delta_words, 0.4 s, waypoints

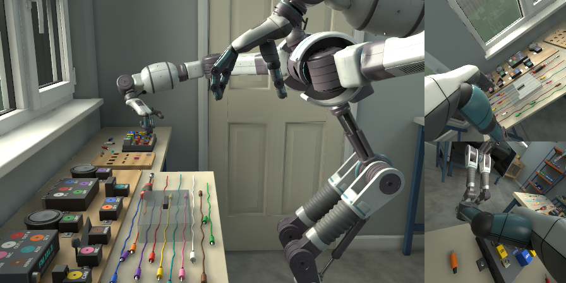R -318 446 1893, 3 100 -1, 65 -2 -76, 0, tips 116 60 78, 26 81 137, 9 54 93. L 86 118 920, 0 100 1, 100 0 -1, 119, tips 22 14 152, 30 -130 154, 6 -130 154. Base. Camera 487, 0 25 97, 100 0 0

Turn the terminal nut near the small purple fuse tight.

R right 6 down 2 away 11 cw 48 open 1t500500500i501495499m500500500 L left 1 away 1 tipaway 0
